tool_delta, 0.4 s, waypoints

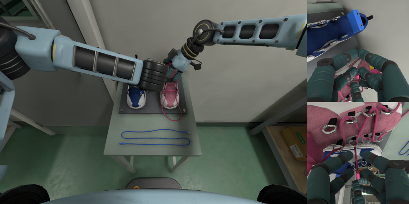R 48 397 407, -53 85 5, -3 5 -100, 14, tips 19 -15 131, 19 15 131, -19 15 131, -19 -15 131. L -16 372 406, -7 64 77, 37 -70 61, 0, tips 19 7 130, 19 -7 130, -19 -8 131, -19 8 131. Base. Head 0 55. Camera 1371, 0 83 56, 100 0 0

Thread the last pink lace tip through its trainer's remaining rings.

R498500504500500500499t500499500i500500500m500499500r500500500 L500500500500500500500t500498499i500503498m500505498r500496498 B500500500
